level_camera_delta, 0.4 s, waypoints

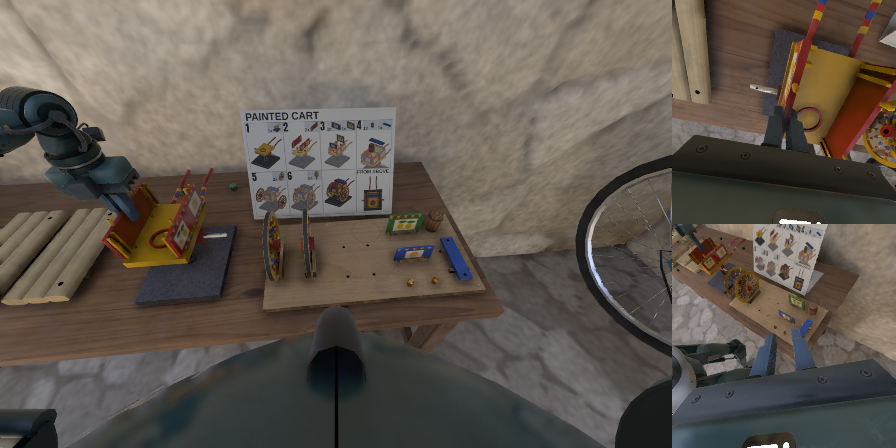R 390 170 214, -58 64 50, 64 -1 77, 23. L -427 369 361, 0 100 0, 100 0 10, 7. Base. Head 0 48. Camera 543, 0 74 67, 100 0 0

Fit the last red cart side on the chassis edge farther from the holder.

R500500500 L500510500500500500493 B500500500
